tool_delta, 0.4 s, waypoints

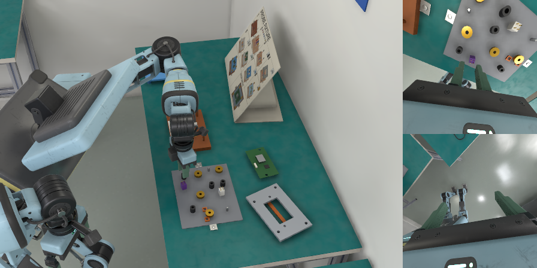R -287 991 619, 0 100 0, -29 0 -96, 110. L -54 1252 1106, 0 100 0, 42 0 -91, 26. Base. Camera 1337, 0 70 72, 100 0 0

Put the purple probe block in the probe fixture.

R500500500500500500500 L496508521499500500500 B500500500
